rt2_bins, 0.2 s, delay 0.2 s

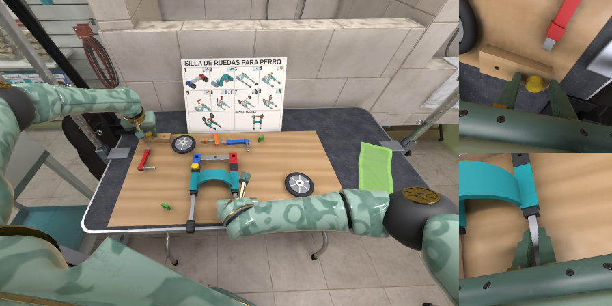R 390 111 29, 52 23 -82, 41 -91 0, 11. L 525 549 49, 22 14 -97, -53 85 0, 44. Base. Head 22 50. Camera 134 29 599, 59 24 -77, 38 -93 0

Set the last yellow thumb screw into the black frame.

0 128 128 128 128 128 128 255 128 128 127 128 128 128 254 128 128 128 128 128
